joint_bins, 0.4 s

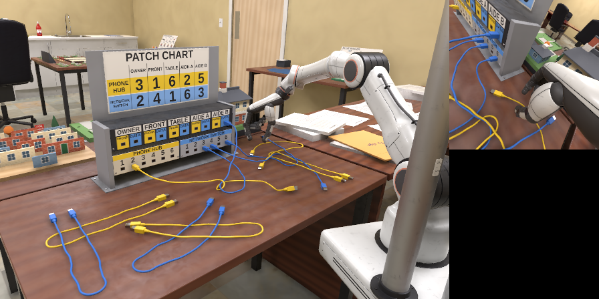R joints 0 47 60 19 76 -89, 768 148 49, -16 11 -98, 56 83 0, 22, tips 21 36 176, 21 97 178, 9 62 105, -14 57 94, -30 56 84. Torso joints 330. Base. Camera -505 655 508, 90 -26 -36, -27 -96 2

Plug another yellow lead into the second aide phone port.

122 114 153 135 118 125 41 128 128 128 128 128 128 128 128 128 128 128 128 128 128 128 128 128 128 128
